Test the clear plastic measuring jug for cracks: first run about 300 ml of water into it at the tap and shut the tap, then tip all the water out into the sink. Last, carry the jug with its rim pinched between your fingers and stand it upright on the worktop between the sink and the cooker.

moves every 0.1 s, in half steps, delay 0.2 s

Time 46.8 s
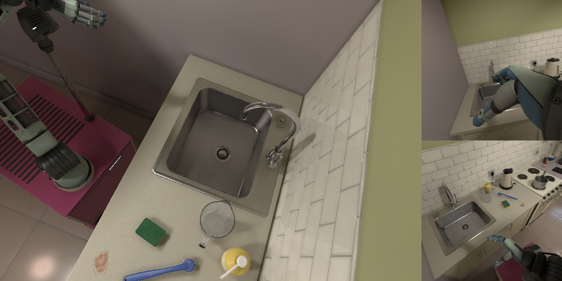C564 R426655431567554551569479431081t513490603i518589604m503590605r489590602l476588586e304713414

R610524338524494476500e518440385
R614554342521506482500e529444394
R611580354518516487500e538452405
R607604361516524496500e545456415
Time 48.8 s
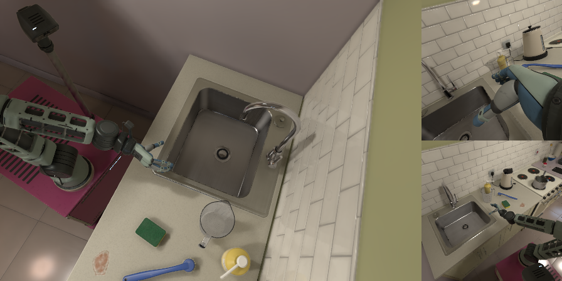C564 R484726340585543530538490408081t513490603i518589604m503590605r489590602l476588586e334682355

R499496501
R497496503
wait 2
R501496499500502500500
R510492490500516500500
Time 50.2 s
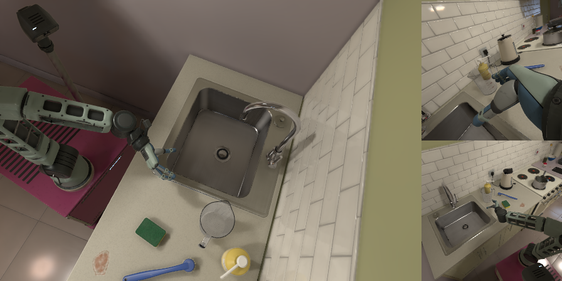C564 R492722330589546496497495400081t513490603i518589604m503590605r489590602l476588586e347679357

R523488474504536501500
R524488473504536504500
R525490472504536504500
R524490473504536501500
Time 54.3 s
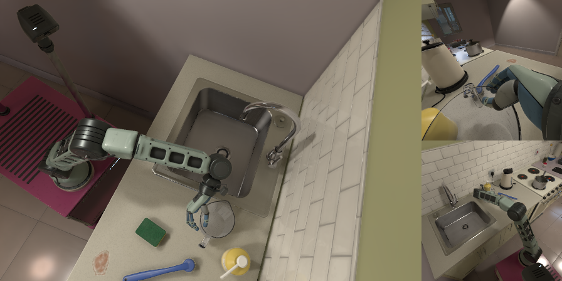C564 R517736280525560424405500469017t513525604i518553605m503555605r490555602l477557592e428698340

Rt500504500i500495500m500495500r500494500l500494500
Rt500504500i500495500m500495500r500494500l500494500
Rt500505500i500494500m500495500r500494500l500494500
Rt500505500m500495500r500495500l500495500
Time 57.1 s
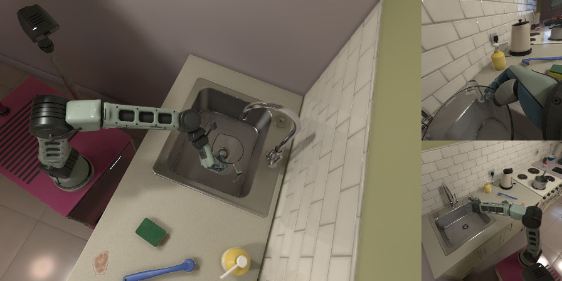C564 R539731334580560492491500400000t512534604i516543606m504544605r489541602l476540592e401684350

hold
R499496501
hold
R504516510
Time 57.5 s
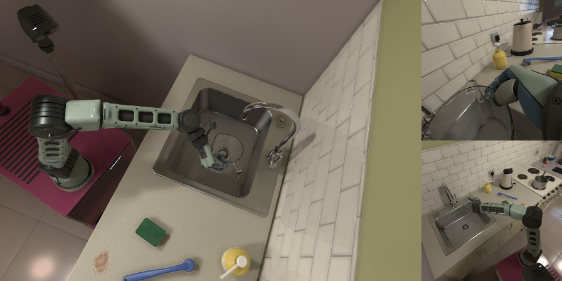C564 R539731335580560493492500400000t513533604i517543605m504544605r489541602l476540592e401684350

R516552527501496499500
R527580538
R530584541500496500500
R530586544500494500500
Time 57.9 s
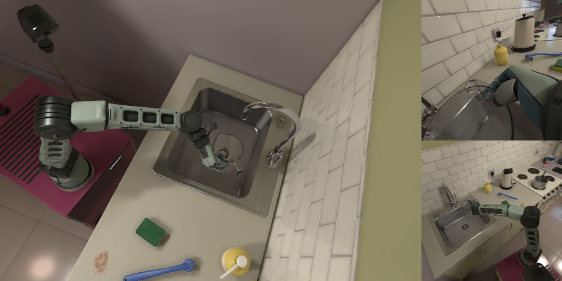C564 R541738338580560495493500400000t513533604i517543605m504544605r489541602l476540592e404685350

R530582544
R533578549500496500500
R537572554501494501500e558532521
R536564552503494500500
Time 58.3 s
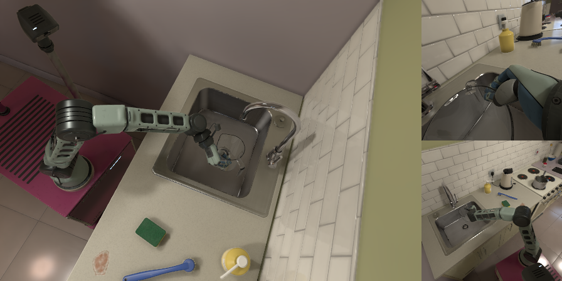C564 R548757348580560497496500400000t513533604i517543605m504544605r489541602l476540592e416690351

R530554544501496499500
R520544531500496500500
R507534513
R500526503m500494497
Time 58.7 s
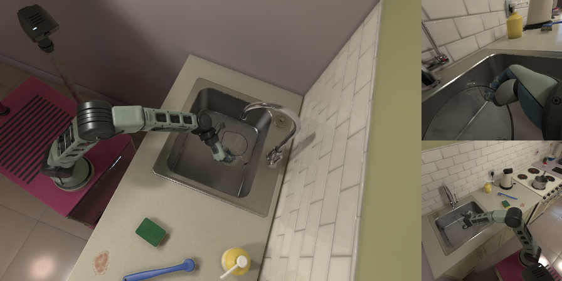C564 R556772358580560500500500400000t513533604i517543605m504544605r489541602l476540592e428697356

R497524500
R497518500
R497510500
R497504500
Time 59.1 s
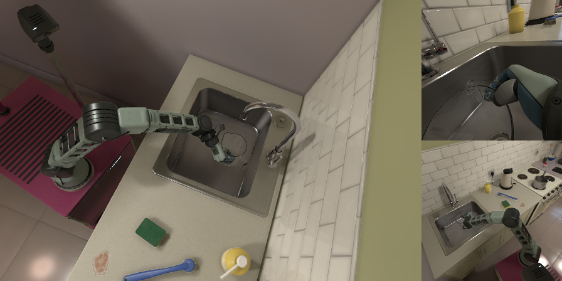C564 R556778359580560501501500400000t513533604i517543605m504544605r489541602l476540592e431700356

hold
hold
hold
hold
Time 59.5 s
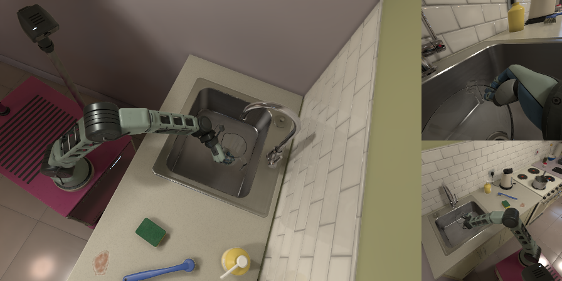C564 R556779359580560501501500400000t513534604i517543605m504544605r490540602l476540592e432700357

hold
hold
R497496500
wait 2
R497500500
R497504500
R497504500
R499504501
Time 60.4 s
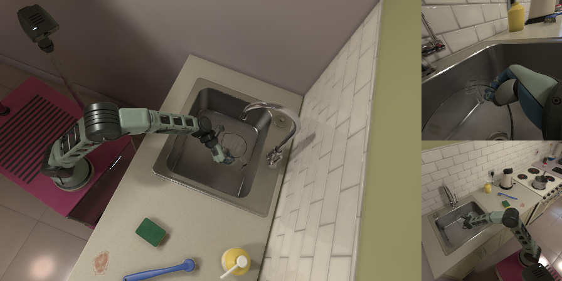C564 R556779359580560501501500400000t513534604i517544605m504544605r490540602l476540592e432700356

R499504501
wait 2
R499500501
R499496501t502521490i500486494m500496498r500497499
Rt501507497i500495498m500499499r500499500
R497496500t500499500i501501500m500501500r500501500l500501500
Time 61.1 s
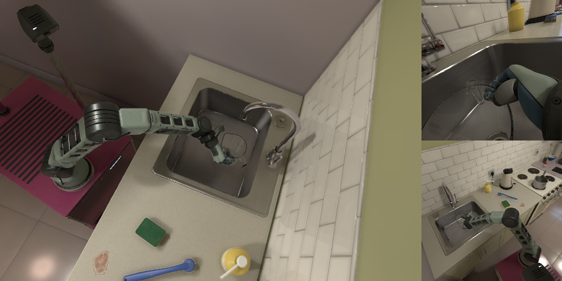C564 R556780359580560501501500400000t514534604i517544605m504544605r490540602l476540592e432700356

Rt501498500i501502500m500502500r500502500l500503500
Rt501497500i500503500m500503500r500504500l500504500
Rt501497500i500504500m500504500r500505500l500504500
Rt500493500i501507500m500507500r500511500l500513501
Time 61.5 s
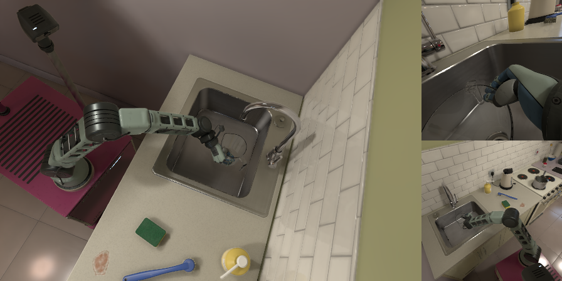C564 R556779359580561501501500400000t513532604i516545606m504545605r489541602l477541592e432700356

Rt499493500l500512500
Rt499495500r500507500l500509500
Rt499499500r500503500
R499492501t499497501i500505500m500505501r500506500l500505499
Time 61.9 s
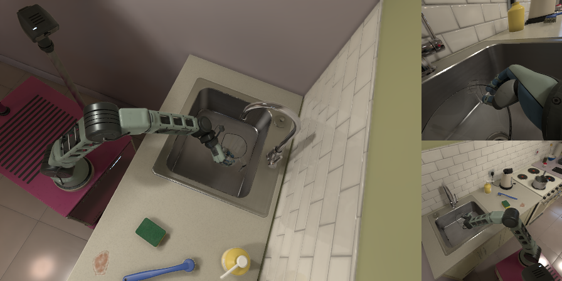C564 R556779359580561501501500400011t514527604i517550605m504550605r489548602l476549593e432700356

R496466501t499493501i500509500m500509501r500509500l501508500
R492440497499500499500t500493500m500508500l501508500
R491432486499496493500l500505500
R496438470497488489500
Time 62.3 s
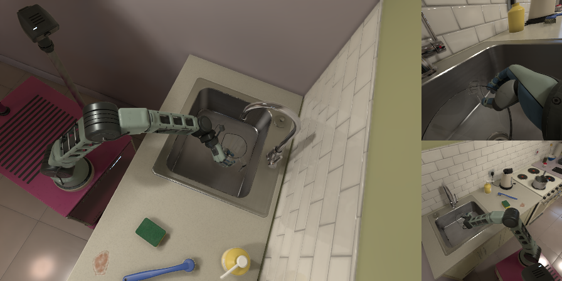C564 R556777359580560501501500400023t513522605i517557605m504556605r489557602l477559592e431700356

R498440451497482486500
R501446439499478484500
R505450438500474483500
R511450446503470483500
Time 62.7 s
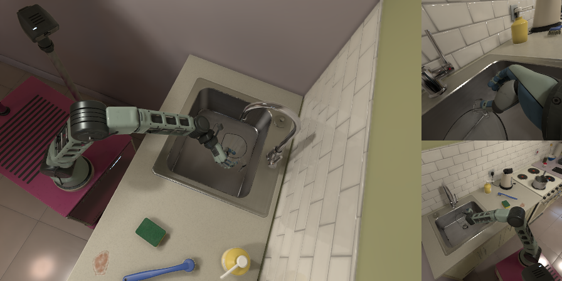C564 R556763353584555506508498400032t513517604i517562605m504561605r489562602l477563592e423694353

R518452453510468484500
R525454457516466490500
R531456463518464496500
R538454470517462500500
